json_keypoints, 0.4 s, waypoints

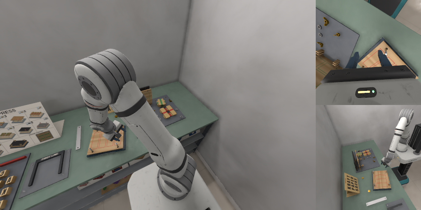R 419 193 996, 10 -26 -96, -55 79 -27, 58. Base. Camera -4 116 1644, 64 -29 -71, -42 -91 0
{"arm": {"points": [407.7, 224.7, 1111.3, 440.6, 162.5, 1006.6, 397.9, 223.9, 985.6]}, "base": [0.0, 0.0, 0.000]}

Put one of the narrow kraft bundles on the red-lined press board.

{"arm": {"points": [462.7, 71.2, 1097.5, 481.6, 14.2, 986.6, 450.8, 84.2, 972.6]}, "base": [-0.2, 0.0, 0.000]}
